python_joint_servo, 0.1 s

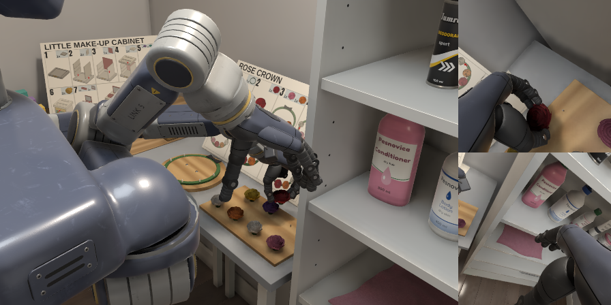R joints -62 97 23 127 -113 -111 -48, 300 -212 337, 0 0 -100, 91 -42 0, 96, tips 15 -12 123, 21 106 124, 4 106 125, -13 107 122, -28 104 102. L joints 10 75 -77 71 50 -66 37, 603 -40 94, 0 0 -100, -91 41 0, 39, tips 15 -18 125, 24 -71 125, 7 -73 126, -10 -40 59, -21 -40 53. Torso joints 521. Base. Camera -132 -530 678, 66 59 -48, 67 -75 0
right.servo_j([-1.089, 1.693, 0.394, 2.215, -1.965, -1.937, -0.846])
right.gripper.move(0.096)
right.move_thumb(0.015, -0.012, 0.123)
right.move_index(0.021, 0.106, 0.124)
right.move_middle(0.004, 0.106, 0.125)
right.move_ring(-0.013, 0.107, 0.122)
right.move_little(-0.028, 0.104, 0.102)
left.servo_j([0.181, 1.309, -1.342, 1.238, 0.873, -1.160, 0.643])
left.gripper.move(0.039)
left.move_thumb(0.015, -0.018, 0.125)
left.move_index(0.024, -0.071, 0.125)
left.move_middle(0.007, -0.073, 0.126)
left.move_ring(-0.010, -0.040, 0.059)
left.move_little(-0.021, -0.040, 0.053)
torso.move(0.521)
base.move(0.000, 0.000, 0.000)

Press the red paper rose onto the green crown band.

right.servo_j([-1.089, 1.696, 0.392, 2.211, -1.967, -1.938, -0.846])
left.servo_j([0.354, 1.297, -1.345, 1.369, 0.913, -1.179, 0.580])
left.gripper.move(0.024)
left.move_thumb(0.016, -0.030, 0.123)
left.move_index(0.023, -0.067, 0.125)
left.move_middle(0.007, -0.067, 0.125)
left.move_ring(-0.010, -0.041, 0.057)
left.move_little(-0.021, -0.041, 0.052)
torso.move(0.519)
